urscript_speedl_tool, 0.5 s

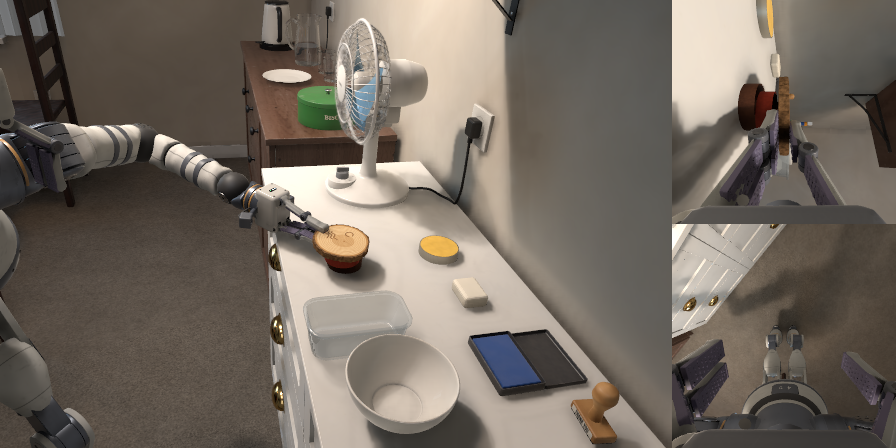R -353 280 461, 0 100 0, -54 0 -84, 120. L -6 514 815, 81 6 -58, 5 -100 -4, 11. Camera 1371, 3 52 85, 100 -5 0

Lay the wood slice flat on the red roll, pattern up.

speedl(in_tool([0.000, 0.000, 0.000, 0.00, 0.00, 0.00]), a=5) # right
rq_move(0) # right
speedl(in_tool([-0.002, -0.009, 0.001, 0.01, 0.00, 0.00]), a=5) # left
rq_move(255) # left
